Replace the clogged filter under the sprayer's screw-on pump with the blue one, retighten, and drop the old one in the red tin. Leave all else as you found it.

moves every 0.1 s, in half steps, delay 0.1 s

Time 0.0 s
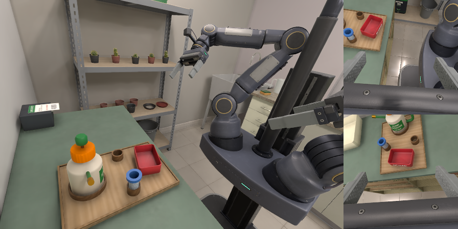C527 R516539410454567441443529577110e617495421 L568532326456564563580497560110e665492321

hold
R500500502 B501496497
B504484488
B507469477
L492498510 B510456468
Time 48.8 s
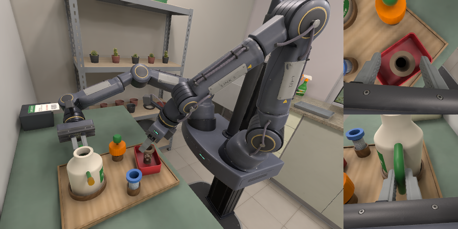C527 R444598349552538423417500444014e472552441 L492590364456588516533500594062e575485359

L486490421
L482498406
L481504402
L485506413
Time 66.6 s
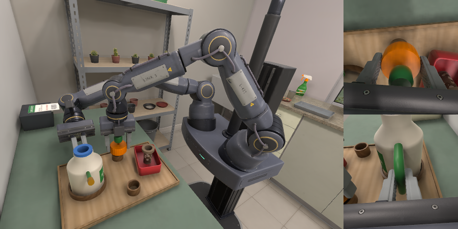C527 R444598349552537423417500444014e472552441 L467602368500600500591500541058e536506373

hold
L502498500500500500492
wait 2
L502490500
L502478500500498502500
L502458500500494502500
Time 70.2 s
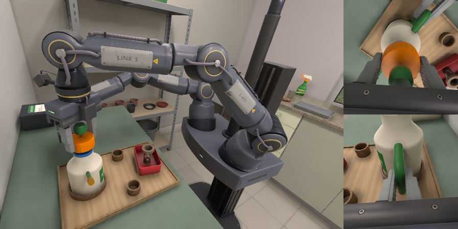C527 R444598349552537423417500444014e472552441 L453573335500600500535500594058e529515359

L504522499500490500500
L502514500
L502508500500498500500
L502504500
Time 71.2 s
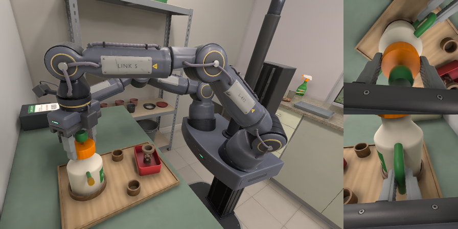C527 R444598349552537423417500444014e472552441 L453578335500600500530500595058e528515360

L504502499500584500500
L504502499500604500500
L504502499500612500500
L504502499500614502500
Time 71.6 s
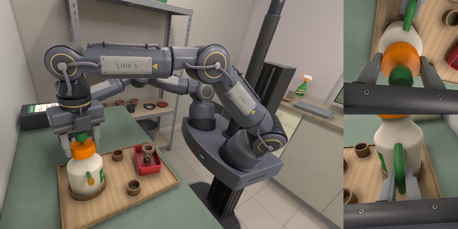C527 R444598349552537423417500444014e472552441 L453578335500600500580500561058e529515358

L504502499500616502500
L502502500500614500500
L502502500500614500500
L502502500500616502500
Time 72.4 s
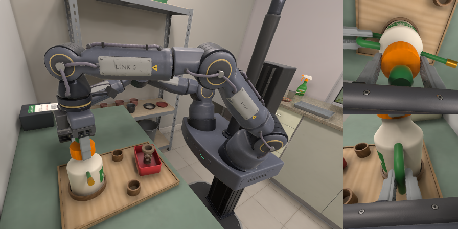C527 R444598349552537423417500444014e472552441 L454579335500600500555500417058e531515351

L502502500500616500500
L502502502500616500500
L502502502502614500500
L502502500502618500500
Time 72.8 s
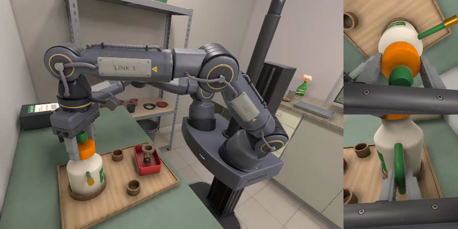C527 R444598349552537423417500444014e472552441 L454579335500600500477500403058e531515348

L502502502500616500500
L502502502500616500500
L502502502500614500500
L502502502500616498500
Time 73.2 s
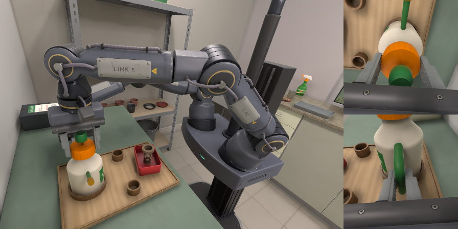C527 R444598349552537423417500444014e472552441 L453579335500600500412500452058e532516344

L502502502500614498500
L504502501500616498500
L504502501500616500500
L504502501500614500500
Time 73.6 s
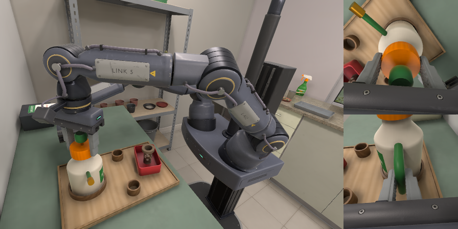C527 R444598349552537423417500444014e472552441 L453579335500600500405500530058e532517341

L502500502500596498500
L502500502498572498510
L504498501498540500509
hold
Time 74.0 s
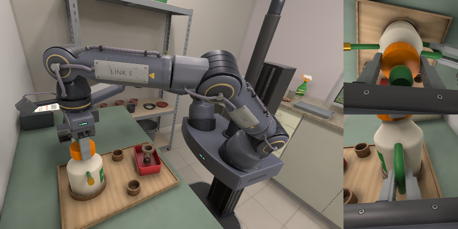C527 R444598349552537423417500444014e472552441 L453579335500600500440500580058e532519339

hold
L502498500500496500500
L502498500500474500500
L502498500500448500500
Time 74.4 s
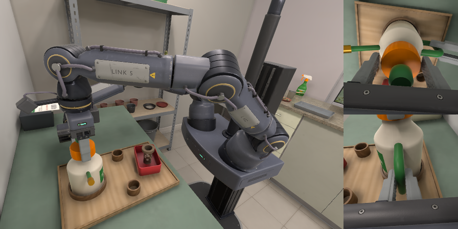C527 R444598349552537423417500444014e472552441 L454579335500600500440500580067e532518338

L502498502500420500500
L502498502500398500500
L502500500500388500500
L502500502500388500500
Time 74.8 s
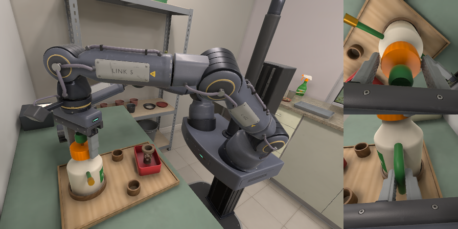C527 R444598349552537423417500444014e472552441 L454579335500600500405500531067e532518340

L504498501500386500500
L504498501500386500500
L502498500500386500500
L502498500500386500500
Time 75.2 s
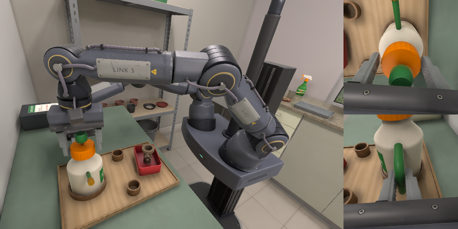C527 R444598349552537423417500444014e472552441 L454579335500600500413500451067e532516343

L502500500500386500500
L502500502500386500500
L502500502500386500500
L504498499500384500500
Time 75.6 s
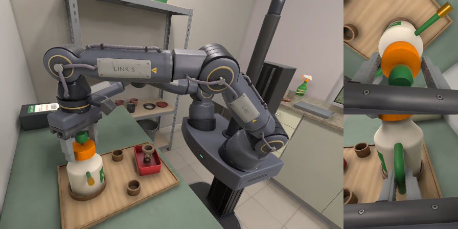C527 R444598349552537423417500444014e472552441 L453579335500600500476500403067e531515346

L504498501500384500500
L502498500500384500500
L502498500500386500500
L502498502500386500500
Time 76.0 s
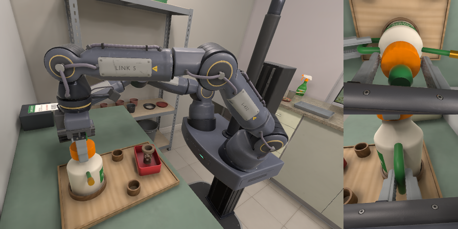C527 R444598349552537423417500444014e472552441 L453579335500600500555500417067e531515350

L504500501500386500500
L502500502500386500500
L502498500500386500500
L502498500500386500500e491506522
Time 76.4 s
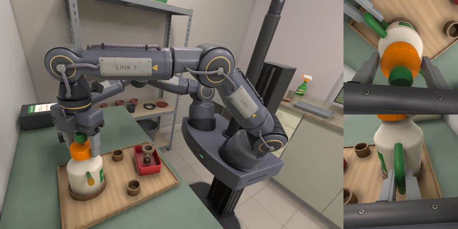C527 R444598349552537423417500444014e472552441 L453579335500600500599500483067e530515353

L504498499500384500500
L502500502500384500500
L502500500500386500500
L502498500498388500500
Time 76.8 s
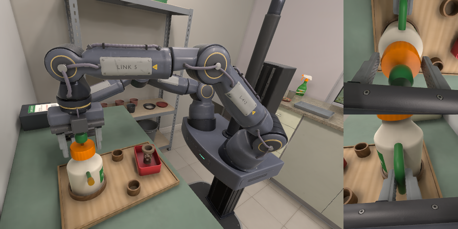C527 R444598349552537423417500444014e472552441 L453579335500600500579500561067e529515357

L504498499498386500500
L504498501500388500500
L502498502500408502500
L502498500500430502500
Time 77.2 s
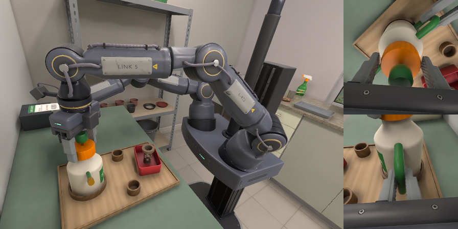C527 R444598349552537423417500444014e472552441 L454579335500600500511500599067e528515360

L502500500500460500500
hold
hold
L504498499500500500484
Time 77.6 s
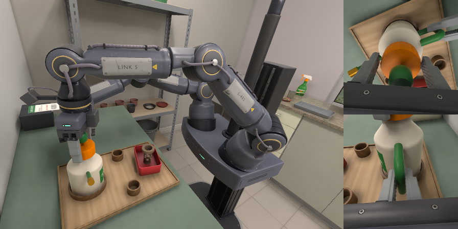C527 R444598349552537423417500444014e472552441 L453579335500600500486500599067e528516362

hold
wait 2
L502498502
hold
hold
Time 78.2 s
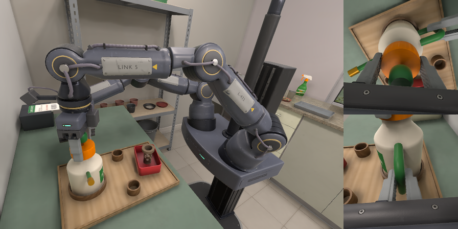C527 R444598349552537423417500444014e472552441 L454579335500600500486500599058e528516362

hold
L502498500500526500504
L502498500500554500500
L502498500500582502500
L504498499500602502500
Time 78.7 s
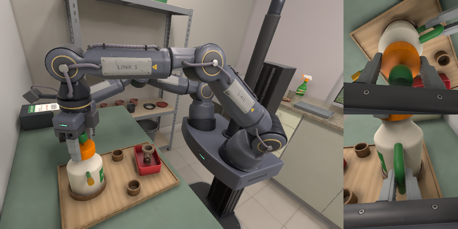C527 R444598349552537423417500444014e472552441 L453579335500600500504500600058e528516361

L504498499500612502500
L502498500500616500500
L502498502500616500500
L502498502500612500500
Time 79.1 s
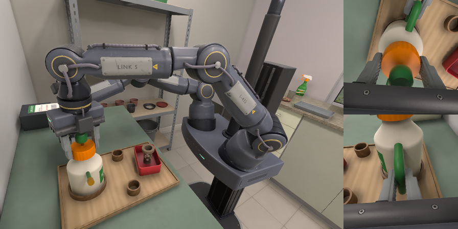C527 R444598349552537423417500444014e472551441 L453579335500600500573500568058e529515358

L504498501500614502500
L504498499502614500500
L502498500502616500500
L502498500500612500500
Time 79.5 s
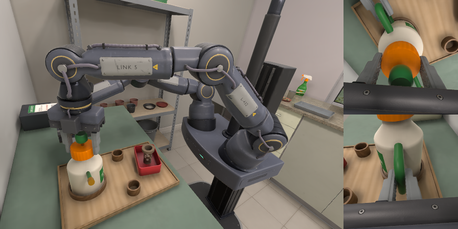C527 R444598349552538423417500444014e472551441 L454579335500600500600500493058e530514354

L504498501500616500500
L504498501502614500500
L504498499502616500500
L504498501500614500500
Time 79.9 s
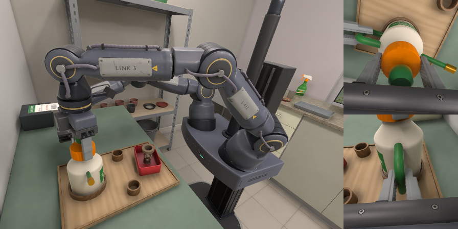C527 R444598349552537423417500444014e472552441 L453580335500600500563500423058e531515350

L504498501500614500500
L502498502500616498500
L502498500500614498500
L504498499500614500500
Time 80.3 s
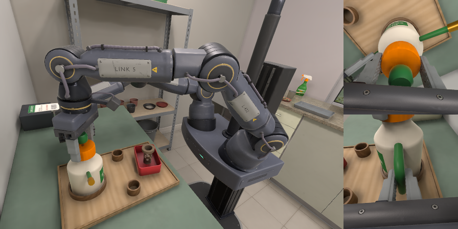C527 R444598349552537423417500444014e472552441 L453580335500600500486500401058e531515347

L504498499500616500500
L504498499500616500500
L504498499500614498500
R502498502 L504498501500616500500
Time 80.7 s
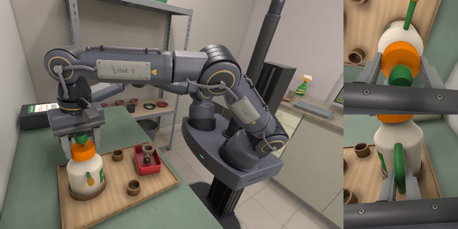C527 R444598349552537423417500444014e472552441 L453580335500600500418500442058e532516344

L504498501500614500500
L504498499500616500500
L502498500498614500500
L502498500498612500500
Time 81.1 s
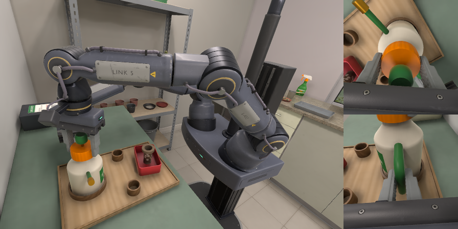C527 R444598349552537423417500444014e472551441 L454580335500600500402500521058e532517340

L502498502498594500500
L504498499500572500510
L504498499500540500509
hold
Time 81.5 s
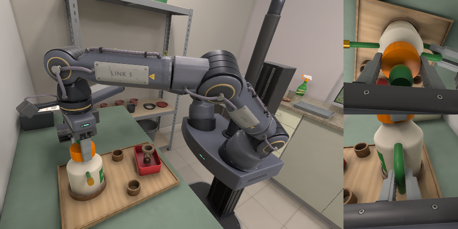C527 R444598349552537423417500444014e472551442 L453580335500600500436500577058e532519338

L502498502498502500500
L502500502498496500500
L502500502500476500500
L502498502500448500500
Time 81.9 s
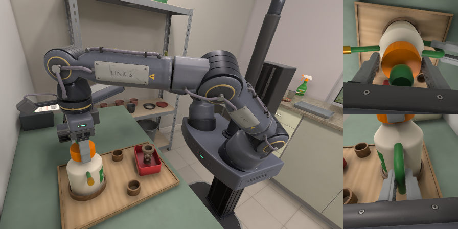C527 R444598349552537423417500444014e472551441 L454580335500600500441500581067e532519338

L502498502500418500500
L502498502500398500500
L502498502500388500500
L502498500500386500500
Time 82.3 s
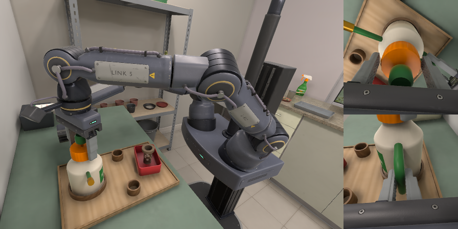C527 R444598349552537423417500444014e472551441 L454580335500600500408500540067e532518340

L502498500500384500500
L504500501500386500500
L504500501498386500500
L502498502498384500500
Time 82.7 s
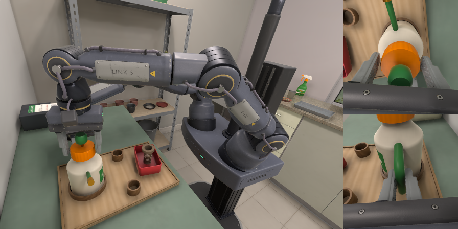C527 R444598349552537423417500444014e472551441 L454580335500600500408501461067e532517343

L502498502500384500500
L502498500500384500500
L502498500500384500500
L502498500500386500500
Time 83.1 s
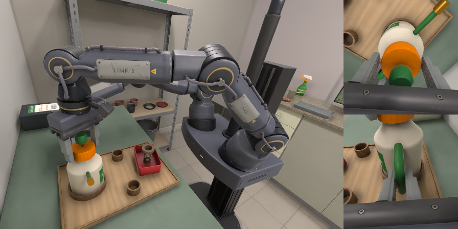C527 R444598349552538423417500444014e472551441 L453580335500600500467500406067e531516346

L504500501500386500500e493500521
L504500501500386500500
L504498501500384500500
L502498500500386500500
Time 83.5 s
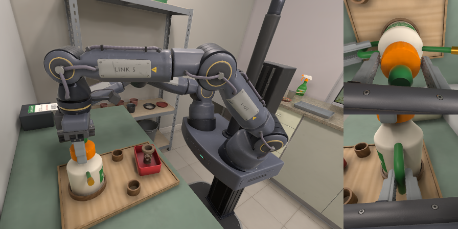C527 R444598349552538423417500444014e472551441 L454580335500600500547500412067e531515350

L502498500500386500500
L502498500498386500500
L502498500498386500500
L502500502500386502500
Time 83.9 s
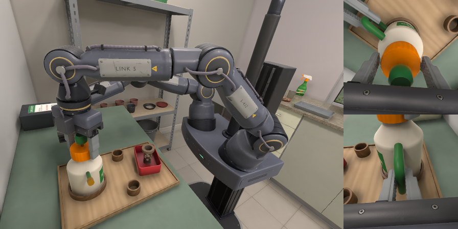C527 R444598349552537423417500444014e472551441 L453580335500600500596500473067e530515354

L502500502500384502500
L504498499500386500500
L504498501500384500500
L502498500500386500500
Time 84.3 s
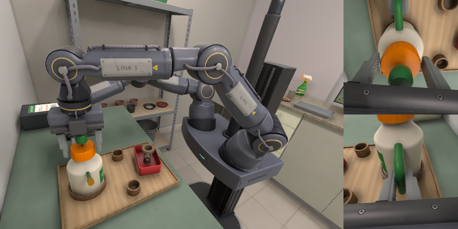C527 R444598349552538423417500444014e472551441 L454580335500600500585500552067e529515357

L502498500500384500500
L502498500500386500500
L502498502500406500500
L504500501500428500500
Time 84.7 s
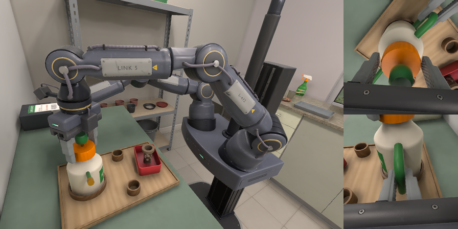C527 R444598349552538423417500444014e472551441 L453580335500600500521500598067e528515360

L504500499498462500500
L504498499498486500500
L502498500500498500500
L502498500500500500484
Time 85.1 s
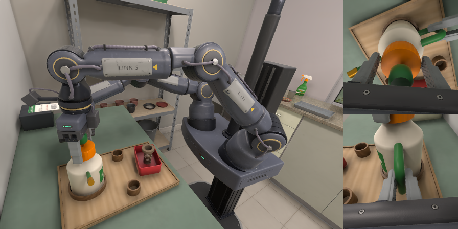C527 R444598349552538423417500444014e472551441 L454580335500600500487500599067e528515362

hold
hold
hold
hold
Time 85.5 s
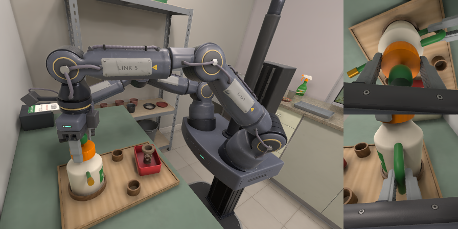C527 R444598349552537423417500444014e472551441 L453580335500600500487500599058e528516362

hold
hold
L504498501500500500504
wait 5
L502498500500526500500
L502498500500554500500
L502500500500582500500
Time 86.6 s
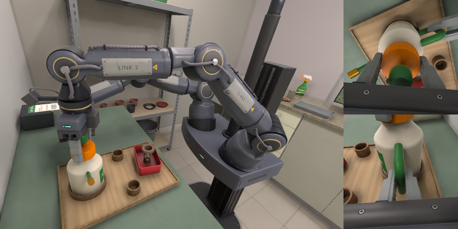C527 R444598349552537423417500444014e472551441 L453580335500600500493500600058e528516362

L504500499500602500500
L504500499500612500500
L504500499502614500500
L504500499502614500500
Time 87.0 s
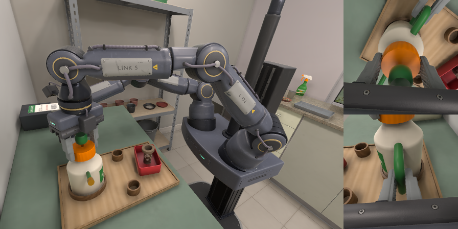C527 R444598349552538423417500444014e472551441 L453580335500600500557501582058e529515359

L504500501500616500500
L504500501500616500500
L504500501500612498500
L504500499500614498500
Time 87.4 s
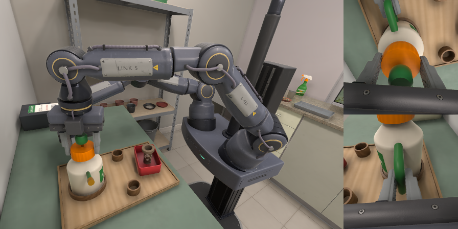C527 R444598349552537423417500444014e472551441 L453580335499600500599501514058e530514355

L504500499500614500500
L504500499500616498500
L504500499500614498500
L502500500500614498500
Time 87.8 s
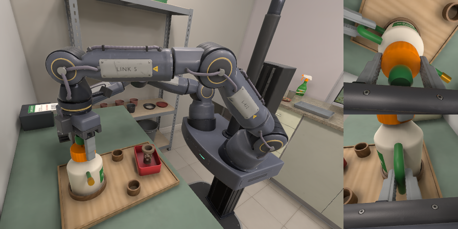C527 R444598349552538423417500444014e472551441 L453580335500600500577501437058e531514351

L504500499500612500500
L504500501500614500500
L504500501500616500500
L502500500498616500500e495510493
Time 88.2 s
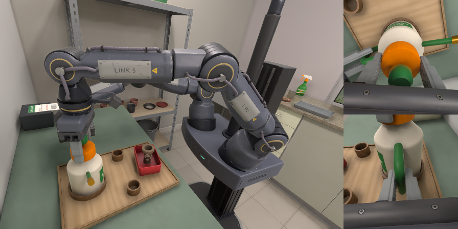C527 R444598349552538423417500444014e472551441 L454580335500600501507501400058e531515347

L502500500498616500500
L502500500500614500500
L502500500500616500500
L502500500498614500500
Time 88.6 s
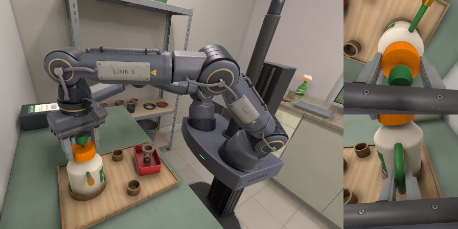C527 R444598349552537423417500444014e472552441 L453581335500600501431501428058e531516345

L502500502498612500500
L504500499500612500500
L504500499500616500500
L504500499500616500500
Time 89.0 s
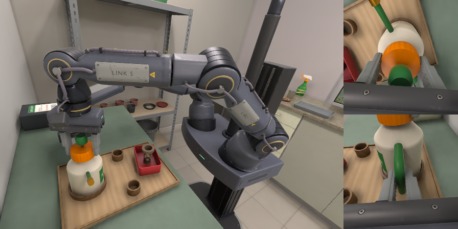C527 R444598349552537423417500444014e472552441 L453581335500600500400500500058e532517342

L502500502500612500500
L502500502500596500500
L502498502500572500510
L504498499500540500509
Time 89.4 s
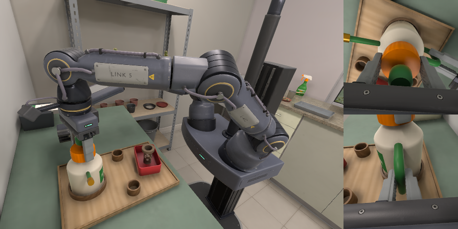C527 R444598349552537423417500444014e472552441 L453581335500600500428500570058e532519339

hold
L504498501500502500500
L502498502
hold
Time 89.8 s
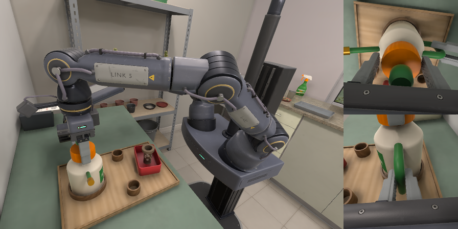C527 R444598349552538423417500444014e472552441 L454581335500600500442500581067e532519339

L502500502500496500500
L502500502500478502500
L502498500500454502500
L502498500500428500500
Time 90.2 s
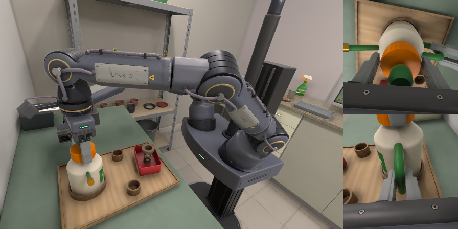C527 R444598349552538423417500444014e472552441 L454581335500600500433500575067e532519339

L502498502500410500500
L502498502500402500500
L504498499500400500500
L502500502500398500500
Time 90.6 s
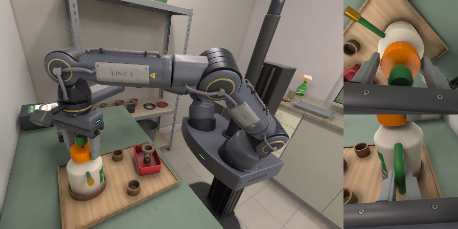C527 R444598349552538423417500444014e472552441 L453581335500600500402500519067e532518341

L502498502500400500500
L502498500500398500500
L504498499500396500500
L504498501500398500500
